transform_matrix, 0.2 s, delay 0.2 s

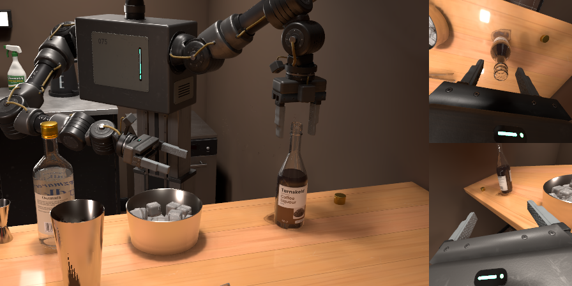R 342 328 104, -14 97 -17, 99 15 0, 110. L 326 643 236, 0 0 -100, -72 70 0, 70. Camera 1399 985 582, -84 -43 -32, -46 89 3
right matrix: -0.025 0.989 -0.144 0.342 0.172 0.147 0.974 0.328 0.985 -0.001 -0.174 0.104; gripper: 0.110
left matrix: -0.696 -0.718 0.001 0.326 -0.718 0.696 0.004 0.643 -0.004 0.002 -1.000 0.236; gripper: 0.070

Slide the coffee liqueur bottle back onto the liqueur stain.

left matrix: -0.696 -0.718 0.000 0.313 -0.718 0.696 0.004 0.624 -0.003 0.003 -1.000 0.288
